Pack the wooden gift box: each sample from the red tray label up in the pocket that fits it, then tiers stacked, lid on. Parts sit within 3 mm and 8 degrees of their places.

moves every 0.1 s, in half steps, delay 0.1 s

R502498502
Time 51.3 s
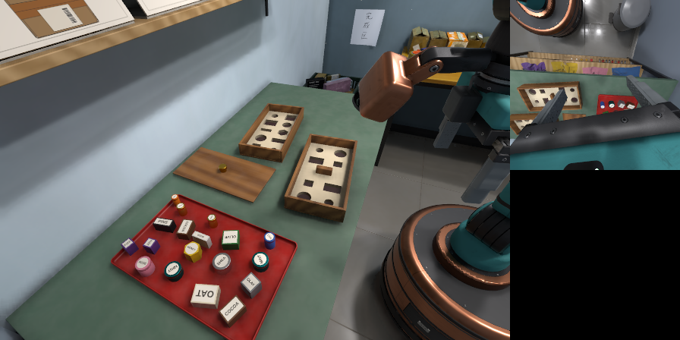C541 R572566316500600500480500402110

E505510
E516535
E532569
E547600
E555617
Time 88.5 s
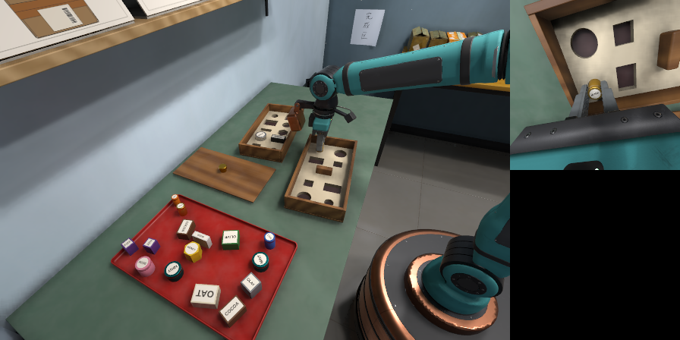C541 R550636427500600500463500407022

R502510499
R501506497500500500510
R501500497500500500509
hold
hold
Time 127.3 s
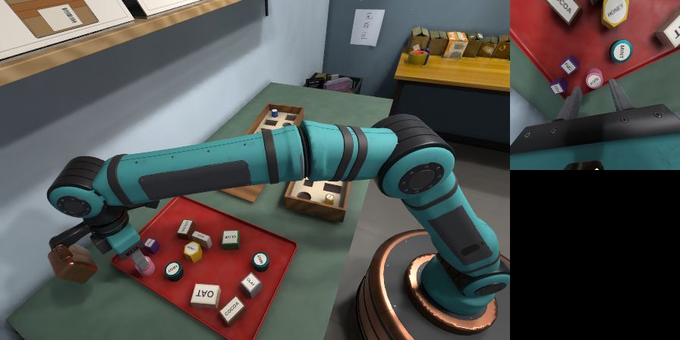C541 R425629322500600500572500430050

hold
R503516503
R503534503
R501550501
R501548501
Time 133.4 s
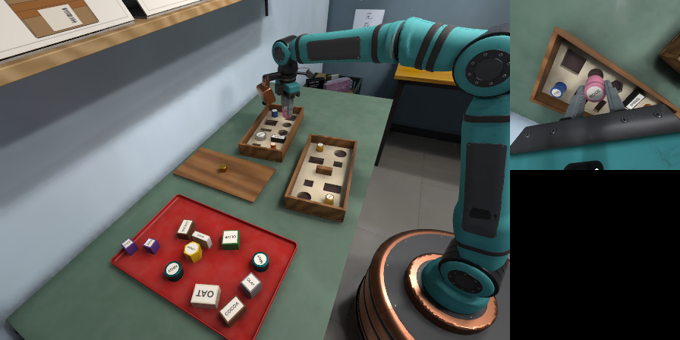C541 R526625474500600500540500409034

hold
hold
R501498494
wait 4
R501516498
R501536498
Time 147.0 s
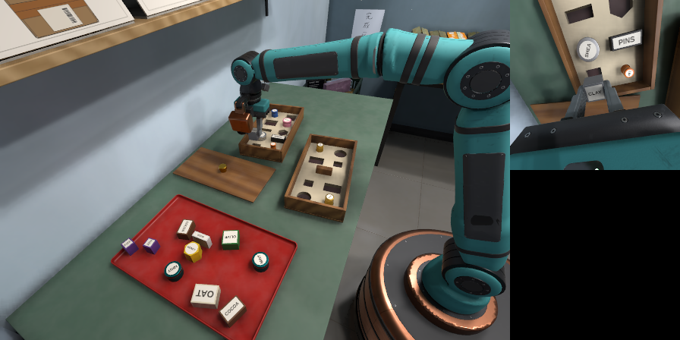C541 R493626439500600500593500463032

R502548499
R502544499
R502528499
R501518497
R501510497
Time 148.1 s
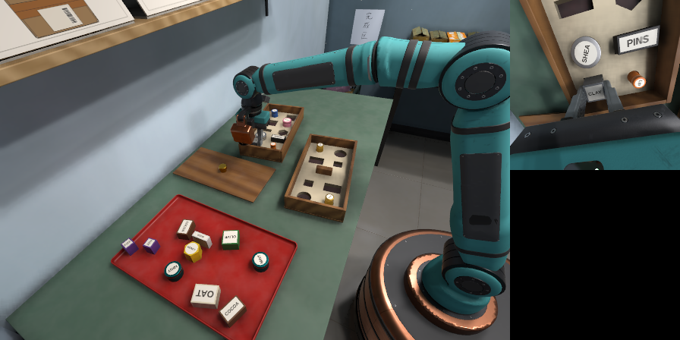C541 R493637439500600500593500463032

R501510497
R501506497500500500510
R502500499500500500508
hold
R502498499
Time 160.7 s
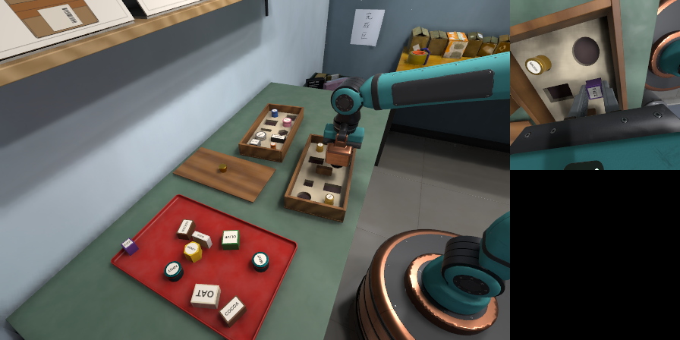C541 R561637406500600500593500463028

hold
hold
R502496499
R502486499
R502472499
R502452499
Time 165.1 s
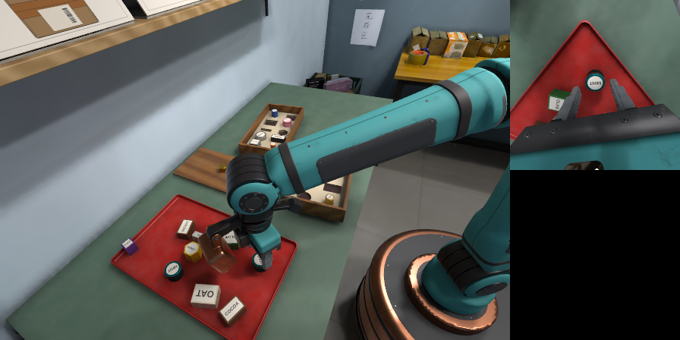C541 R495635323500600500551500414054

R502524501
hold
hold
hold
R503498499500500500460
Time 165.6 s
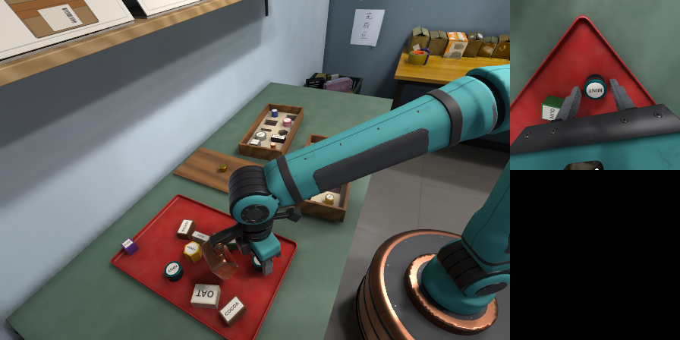C541 R495640323500600500551500414054

R503498499500500500460
R502498501500500500460
R502498501500500500490
R502490501500500500490
R502478501500500500490
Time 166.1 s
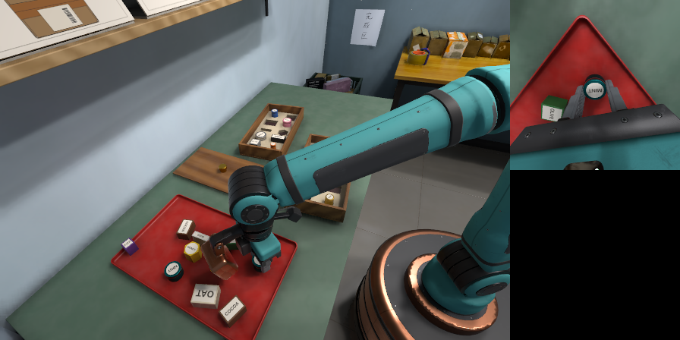C541 R495639323500600500551500414038

R502454501
R503430502
R508412510
R520410526500502500500
R538422550
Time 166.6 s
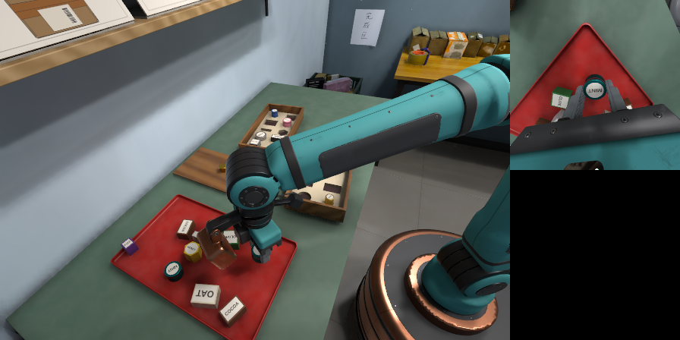C541 R496625324500600500551500414038

R556438575500502500500
R570454591500504500500
R576470600
R577484604500504500500
R578492606500504500500
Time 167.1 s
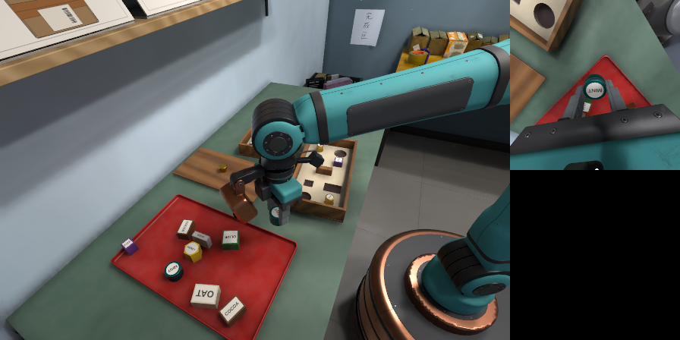C541 R510616343500600499549500413038

R579496605
R580498605503504499500
R578498605503506499500
R578500605
R578500606501506498500
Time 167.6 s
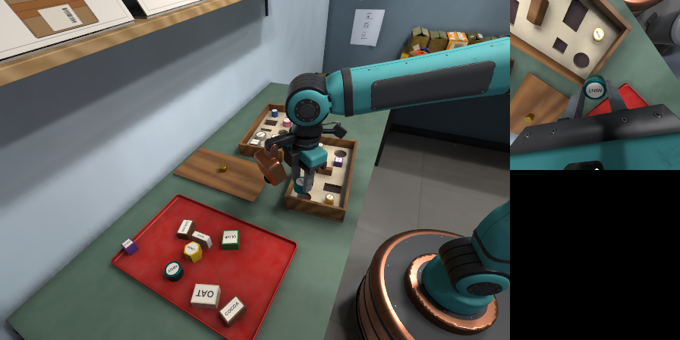C541 R527616366500600499545499411038

R579500605
R580498605503504499500
R580498606503504499500
R580498605503506499500
R578500606
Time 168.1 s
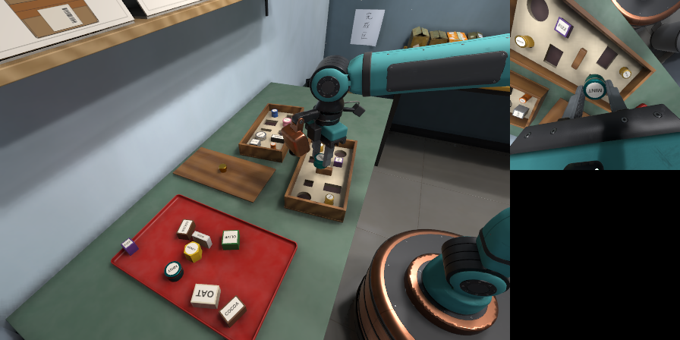C541 R544616390500600499542499409038

R579500605503504499500
R578500605
R576504600503504499500
R568512589
R556520572
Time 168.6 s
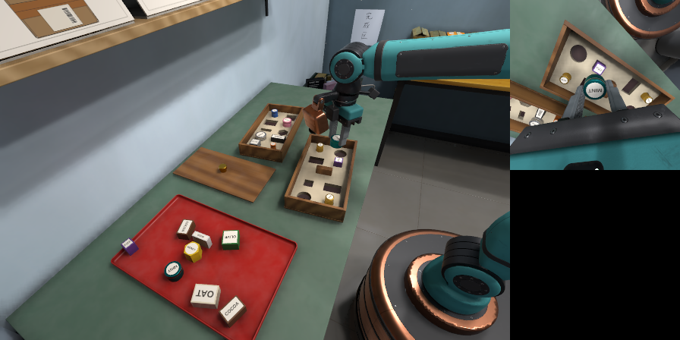C541 R561617412500600500539500408038

R542528555
R528530536
R517528520
R509522510500500500500
R503516503
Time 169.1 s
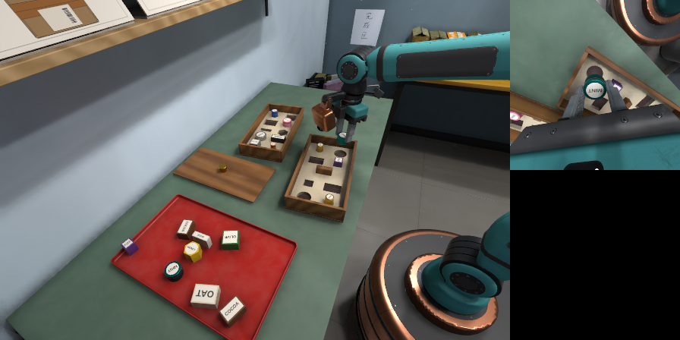C541 R567623420500600500539500408038

R502512501
hold
hold
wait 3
R502496496
hold
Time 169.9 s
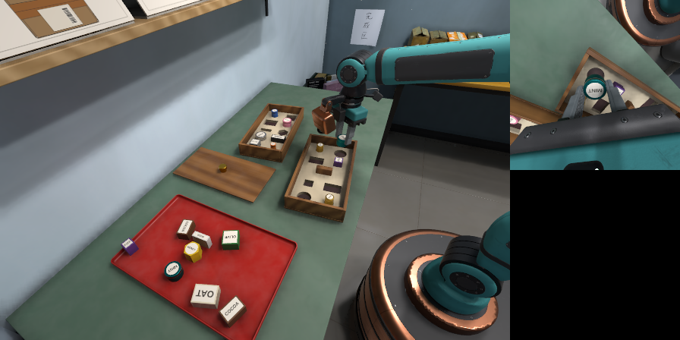C541 R567625420500600500539500408038

R500498496
hold
R501498498
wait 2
R501518498
R501538498
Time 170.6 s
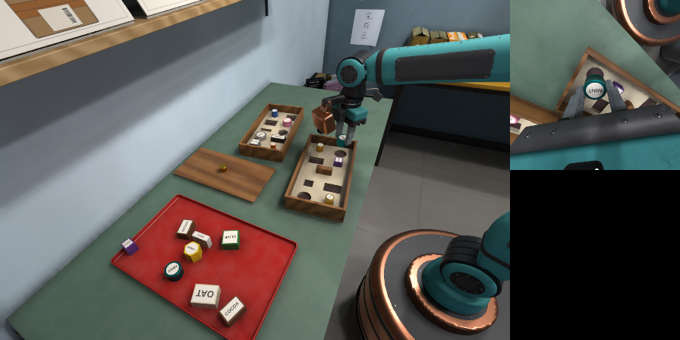C541 R567625420500600500539500408038

R501550498
R503544499
R503530499
R503518499
R501512498
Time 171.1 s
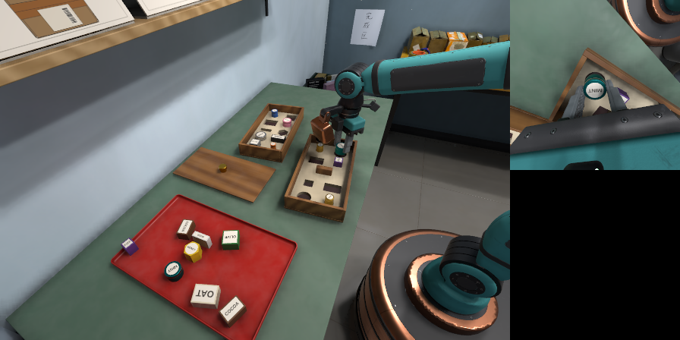C541 R567634420500600500539500408038

R501508498
hold
hold
hold
R503504499
R503510499
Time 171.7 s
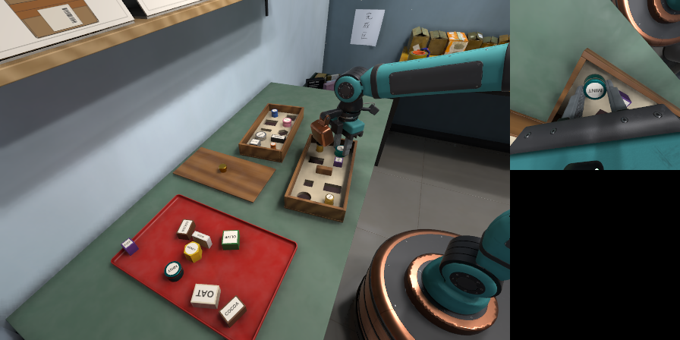C541 R567636420500600500539500408038

R501510498
R501506498500500500510
R501502498500500500507
hold
hold
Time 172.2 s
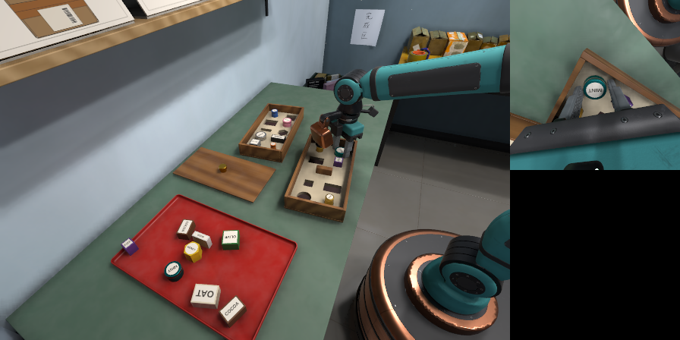C541 R567638420500600500539500408045

R503496499
R503486499
R503472499
R501452498
R497434497
R481426483
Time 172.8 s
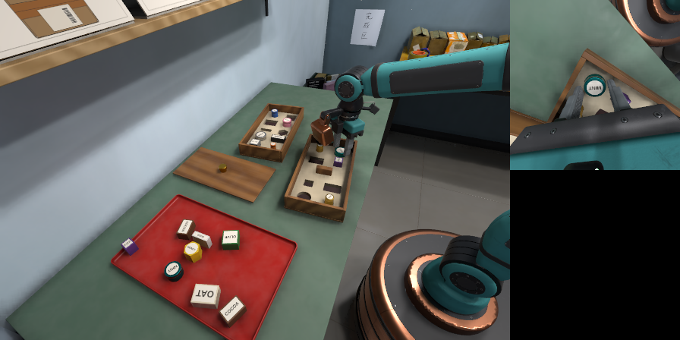C541 R567632420500600500539500408045

R460426467500498500500
R432442445
R413458430500496500505
R402478420500496500500
R397490415
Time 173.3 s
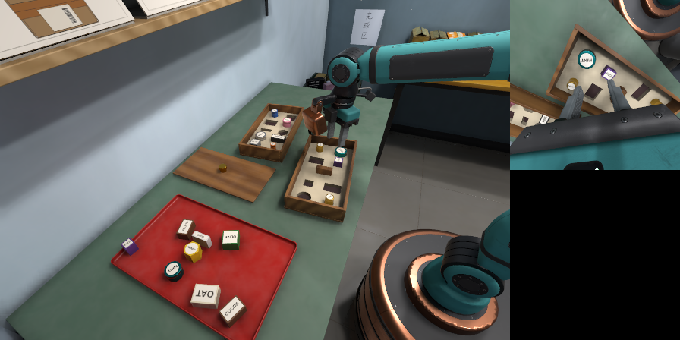C541 R554619410500600500541500409050

R395498416499496502500
R394500414499494502500
R394498416499494502500
R394500415497494501500
R395500415497494501500
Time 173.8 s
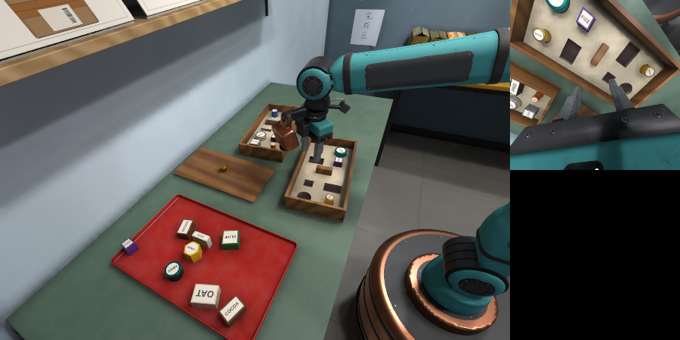C541 R531619392501600501544500410050

R395500414499494502500
R394498417499494502500
R395498416499494502500
R395500417
R394500415499496502500
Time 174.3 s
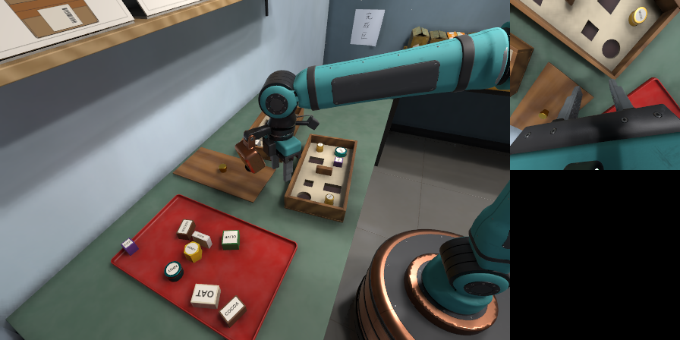C541 R508619373501600500548500412050

R393500416499494502500
R394500415499494502500
R395500417499494502500
R395500418
R396498417499496502500
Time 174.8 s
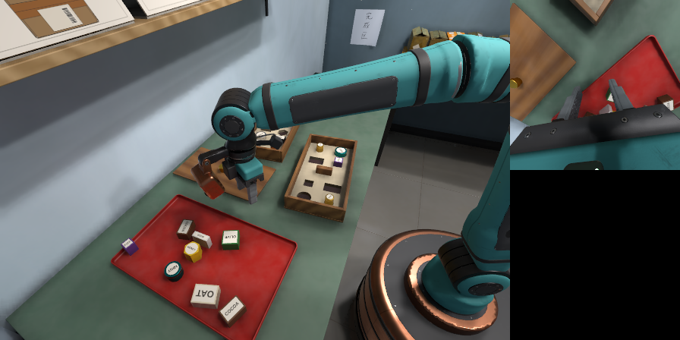C541 R484619355500600501552500414050

R394500417497496501500
R396508417498496499500
R399518420500496500500
R415532432
R435538446
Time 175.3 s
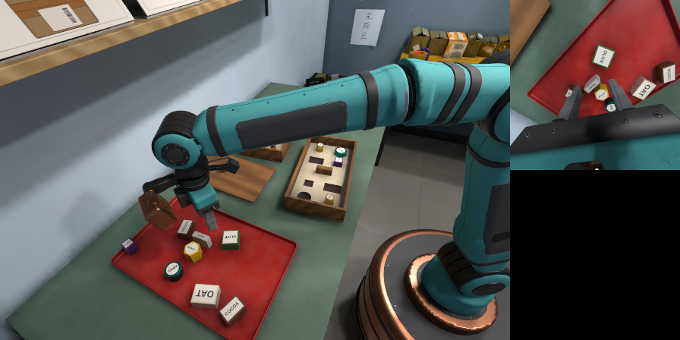C541 R461621336501600501554500416050

R460538469
R479532484
R493518496
R500508500
hold
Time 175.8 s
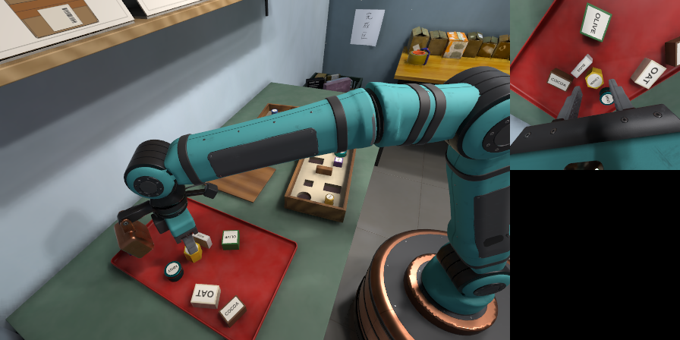C541 R453628330500600501554500416050

hold
R502496501
hold
hold
hold
R502496504
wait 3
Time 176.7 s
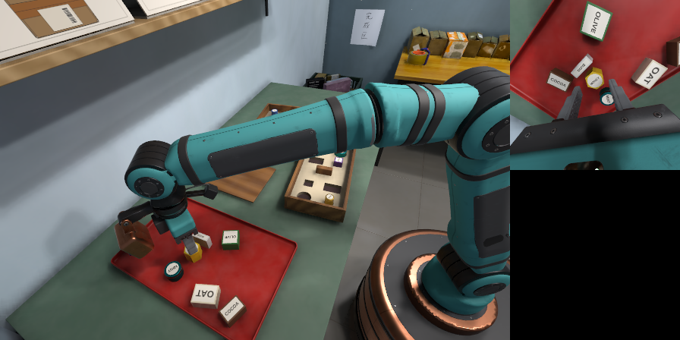C541 R453628331500600500554500416050

hold
R502516501
R503536502
R503550502
R502550501
R502538501
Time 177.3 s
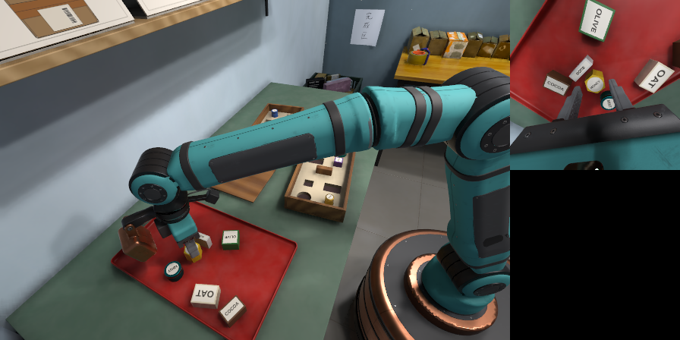C541 R453635331500600500554500416050

R502524501
hold
hold
R502498501
R502498501499500502460
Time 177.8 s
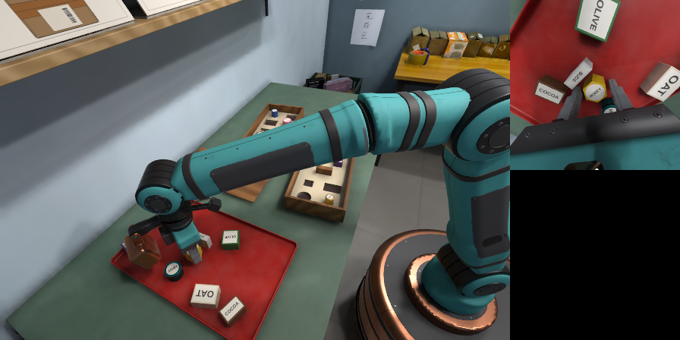C541 R453639331500600500554500416050

R502498501499500502460
R502496501500500500462
hold
R502490501
R503478499
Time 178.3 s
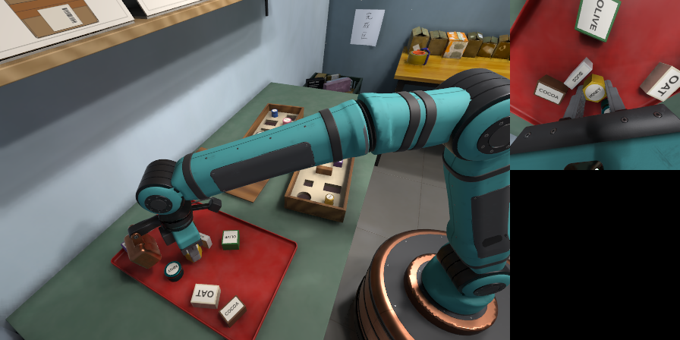C541 R453640331500600500554500416035

R504454500
R503428502
R507412512
R516410530500502500500
R531422556500504500500
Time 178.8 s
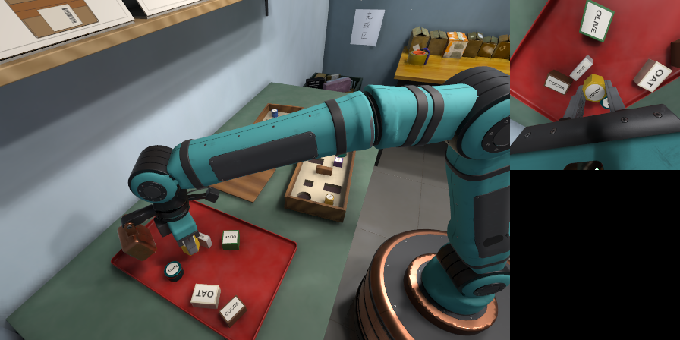C541 R453627332500600500554500416035

R544434583500508500500
R555452604500510500500
R560472612500512500500
R563484617500512500500
R562492618500512500500
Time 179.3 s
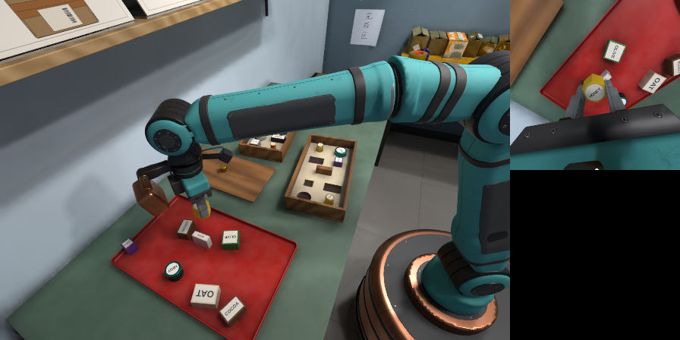C541 R464616351500600500549500413035

R563496619500512500500
R562498618500512500500
R562498618503512499500
R561498618503514499500
R564496616503514499500
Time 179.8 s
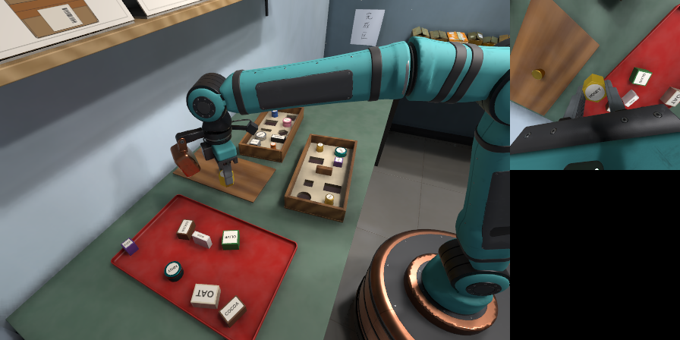C541 R477616377500600499540500408035

R564496616500514500500
R564496616500514500500
R561498617500514500500
R561498617503512499500
R561498617503512499500
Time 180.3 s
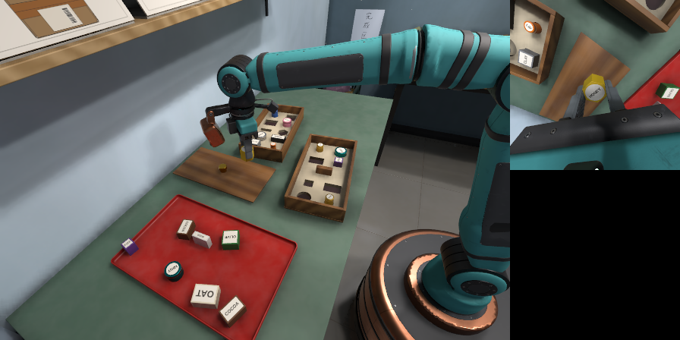C541 R491616403500600499530499405035

R563498615502512499500
R563498616502514501500
R563498616502512501500
R563496616500512500500
R563498616500510498500
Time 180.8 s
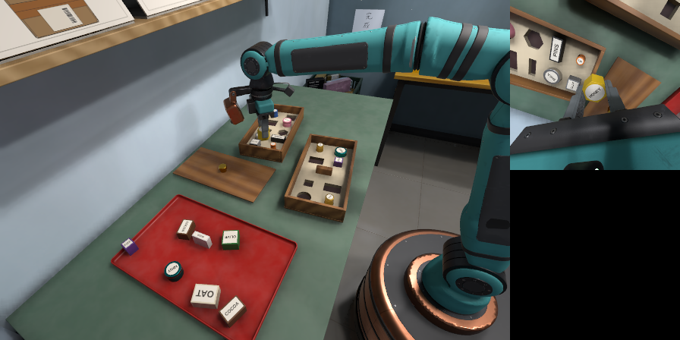C541 R504616429500600499521500402035

R562500615500510498500
R557506608502508498500
R553514596
R543522577
R532530557
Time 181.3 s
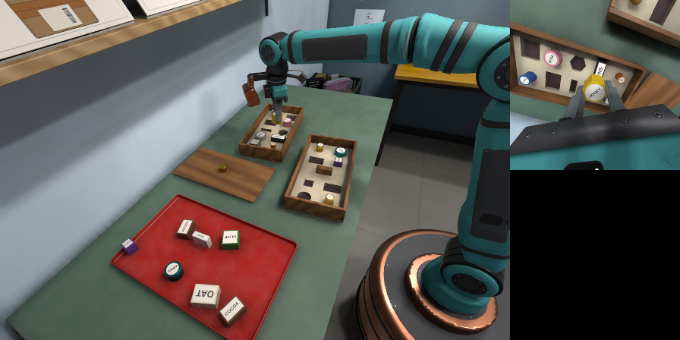C541 R517618454500600499515499401035

R521530537
R511528520
R507522509
R504516503
R502510498
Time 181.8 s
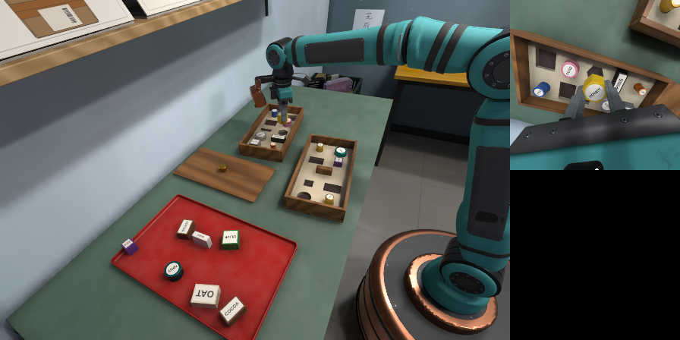C541 R520624461500600500515500401035

hold
hold
R500496498
hold
hold
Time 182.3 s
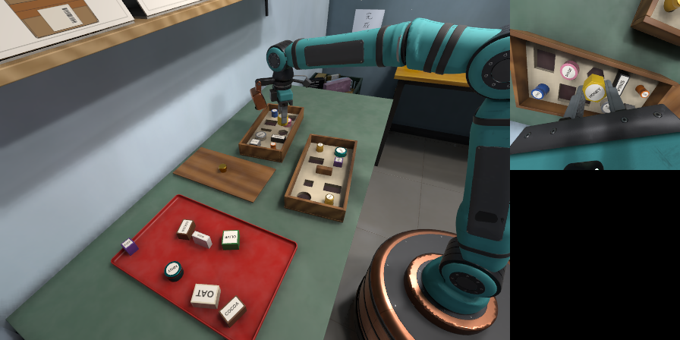C541 R520625461500600500515500401035

hold
hold
R501498494
hold
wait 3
R502516498
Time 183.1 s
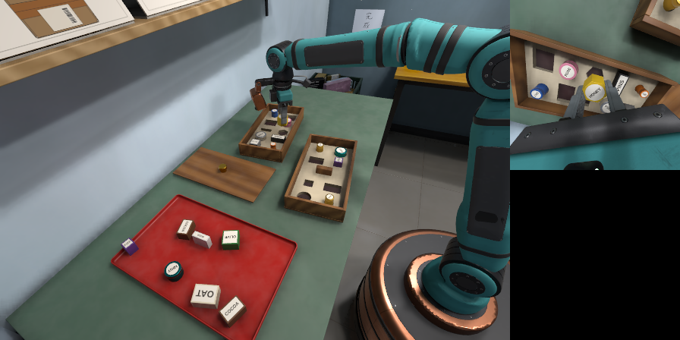C541 R520626460500600500515500401035

R503536496
R503548496
R500542498
R500530498
R500518498
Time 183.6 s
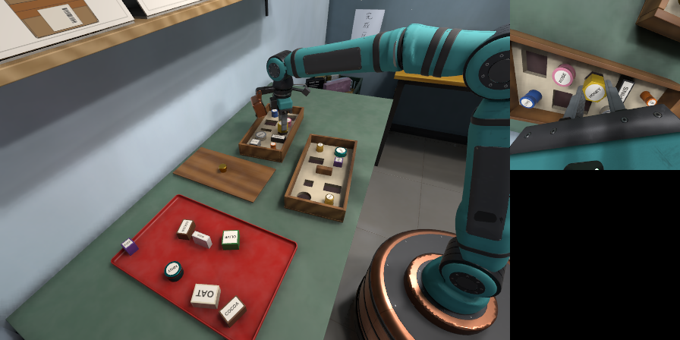C541 R520634460500600500515500401035

R502510498
R502506498
R502504498
hold
hold
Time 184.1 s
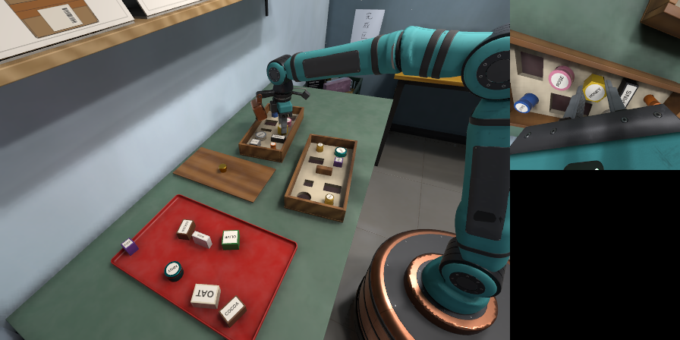C541 R520637460500600500515500401035

hold
R500502498
R500508498
R500510498
R502506498500500500510
R502500498500500500508
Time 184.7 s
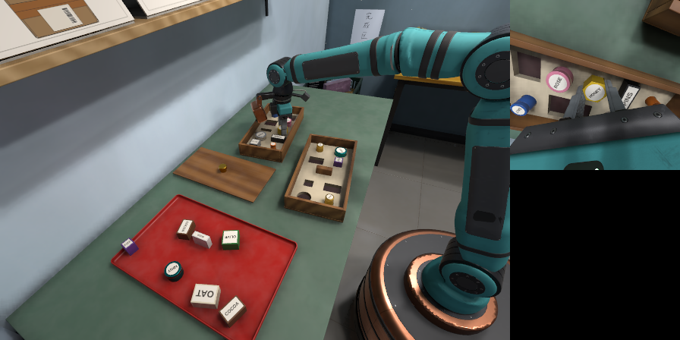C541 R520639460500600500515500401043

hold
hold
R500494498
R500484498
R500470498
R502446498
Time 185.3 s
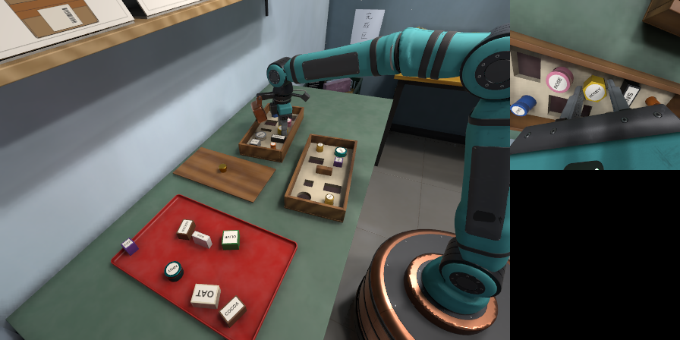C541 R520637460501600500515500401043

R501428494
R492420475500502500500
R477422450500504500500
R459440417500508500500
R448458396500512500487
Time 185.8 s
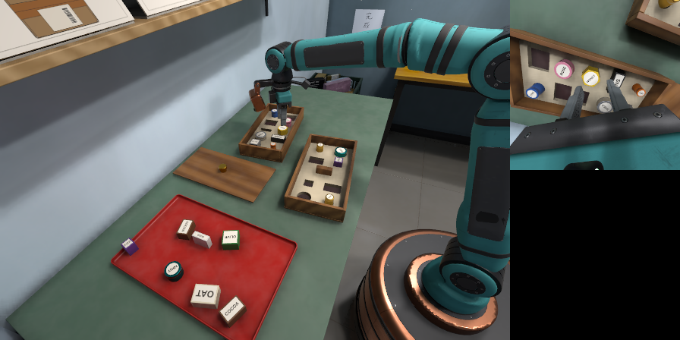C541 R518623455500600500513500401043

R441478380500516500500
R439490377500518502500
R438496375500520502500
R438498375500520502500
R438498375500520500500
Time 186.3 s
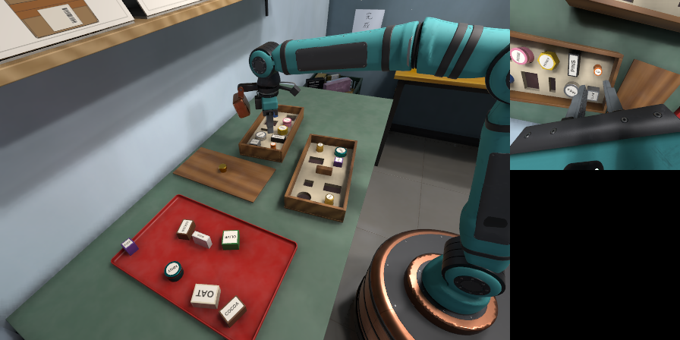C541 R504619430500600500500500400030

R438498375498520500500
R437498375498522500500
R437496376498522502500
R438496376500522502500
R438498376500520502500
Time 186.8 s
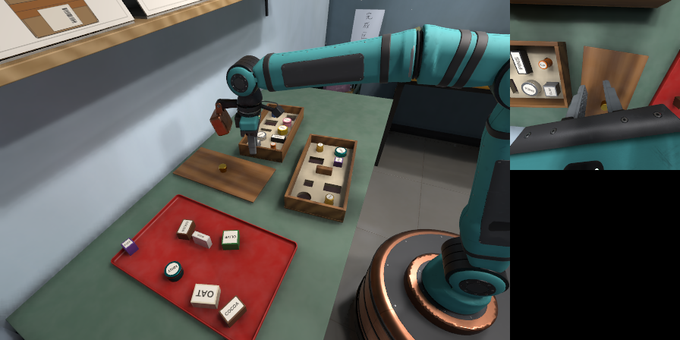C541 R490619402500600500484500401030

R437498375498520500500
R437500376498520500500
R439498377498520500500
R439498376500520500500
R439498377498518501500
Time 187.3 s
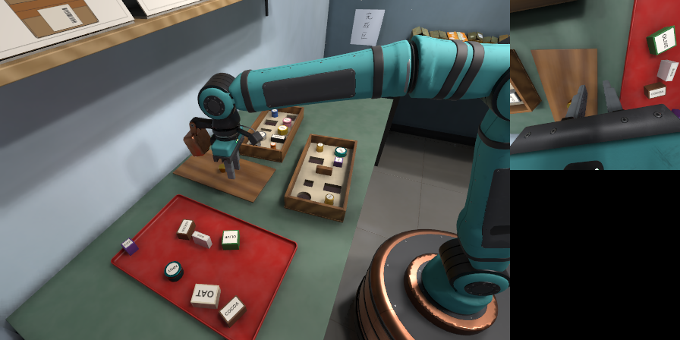C541 R476619375500600500469500405030

R437498378498516501500
R439506378498514501500
R441516381500512500500
R449530398
R460538421
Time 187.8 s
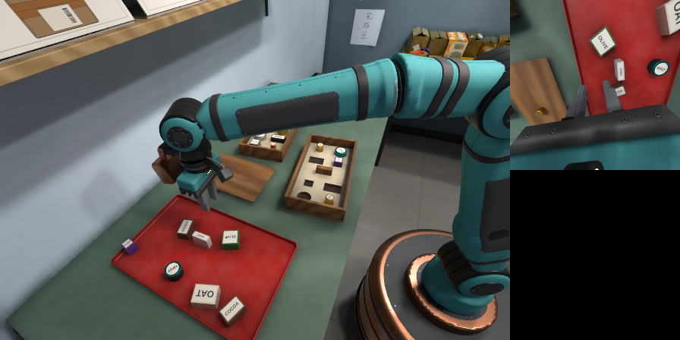C541 R462621348501600501458501409030

R475538452
R488532475
R498520492
hold
hold
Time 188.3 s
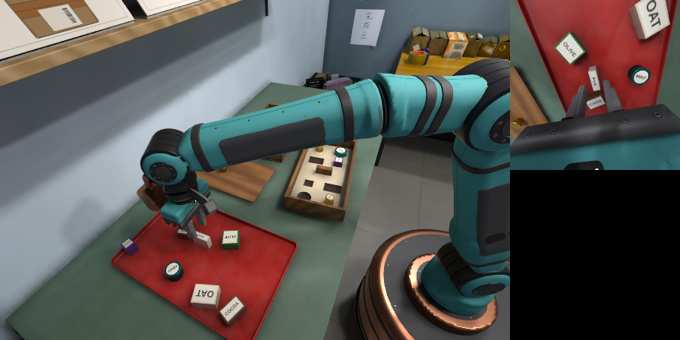C541 R458628339501600500458501409030

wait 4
R502498504
hold
hold
hold
R504516503
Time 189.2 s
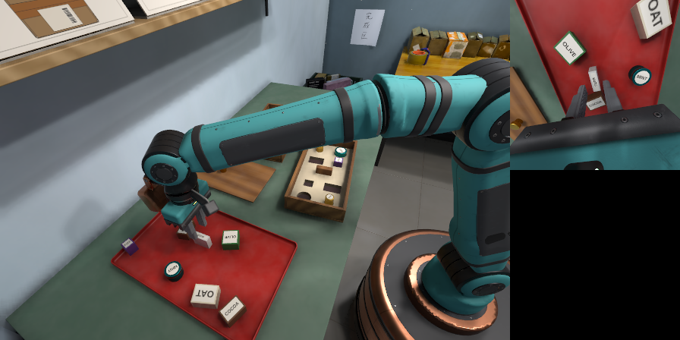C541 R458629339501600500458500409030

R504534503
R504550503
R501548502
R503536501
R503524501
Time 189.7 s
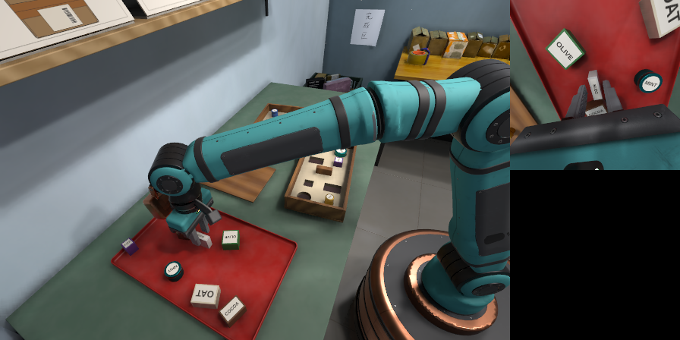C541 R458638339501600500458501409030

hold
hold
R500498500
R500498500498500501470
hold
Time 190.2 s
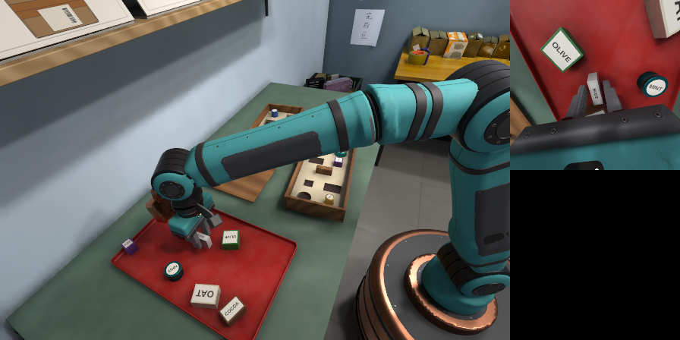C541 R458640339501600500458500409020

hold
hold
R503494501
R503484501
R503468501
R503442501
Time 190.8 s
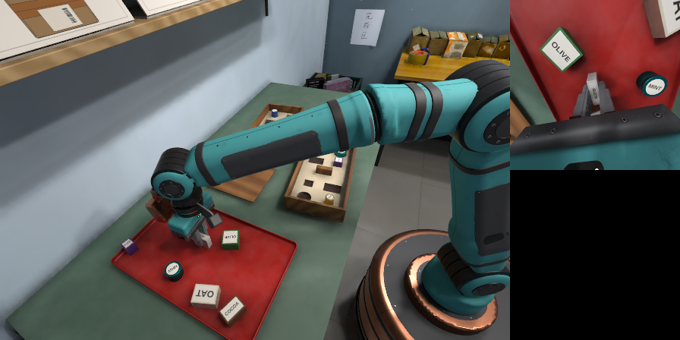C541 R458638339500600499458500409014

R504420505
R510408522
R517412545
R528428575
R538444599
